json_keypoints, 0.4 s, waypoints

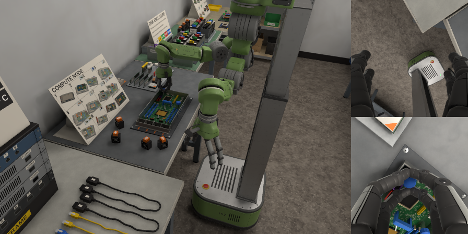R 488 29 57, 2 -8 -100, -78 -63 3, 0, tips 19 -4 145, 18 5 146, -18 5 146, -18 -4 146. L 115 607 179, 0 0 -100, 81 -58 0, 126, tips 18 74 147, 18 -74 147, -18 -74 147, -18 74 147. Base. Camera -8 1360 863, 24 -78 -58, -94 -33 4
{"right": {"points": [485.2, 39.1, 176.4, 495.9, 35.2, 56.6, 480.3, 22.6, 57.2], "thumb": [18.8, -4.2, 145.2], "index": [18.4, 4.7, 145.5], "middle": [-18.4, 5.2, 146.4], "ring": [-18.4, -3.5, 145.7]}, "left": {"points": [114.6, 607.6, 299.2, 174.3, 564.7, 179.4, 55.5, 649.8, 178.9], "thumb": [18.4, 74.0, 146.6], "index": [18.4, -74.1, 146.5], "middle": [-18.4, -74.1, 146.5], "ring": [-18.4, 74.1, 146.5]}, "base": [0.0, 0.0, 0.000]}

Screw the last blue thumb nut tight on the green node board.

{"right": {"points": [484.7, 39.6, 177.4, 497.0, 26.9, 58.3, 477.6, 31.8, 57.4], "thumb": [17.9, 30.0, 118.6], "index": [18.4, -40.9, 103.9], "middle": [-18.4, -43.3, 101.3], "ring": [-18.4, 42.8, 101.8]}, "left": {"points": [114.2, 607.2, 299.5, 173.9, 564.3, 179.7, 55.1, 649.3, 179.2]}, "base": [0.3, 0.4, 0.001]}
